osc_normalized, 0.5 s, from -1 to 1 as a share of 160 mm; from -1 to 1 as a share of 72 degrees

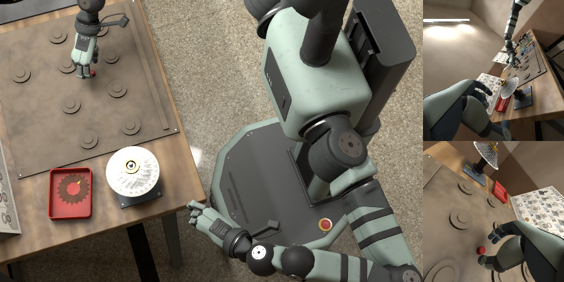R 528 -287 897, 0 1 -100, 62 79 0, 34, tips 13 16 104, 20 62 105, 5 63 105, -8 34 56. L 388 231 1031, 27 -39 -88, -50 73 -47, 38, tips 13 -5 96, 13 -75 97, 5 -36 62, -8 -34 56. Base. Camera 506 592 2453, -13 -35 -93, -95 31 1

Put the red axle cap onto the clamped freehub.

[-0.001, 0.002, -0.137, 0.000, 0.000, 0.000, 0.17, 0.000, 0.000, 0.000, 0.000, 0.000, 0.000, 0.000, 0.000, 0.000, 0.000, 0.000, 0.000, 0.002, 0.000, -0.001, 0.000, 0.000, 0.000, 0.06, 0.000, 0.000, 0.000, 0.000, 0.000, 0.000, 0.000, 0.000, 0.000, 0.000, 0.000, 0.000, 0.000, 0.000, 0.000]
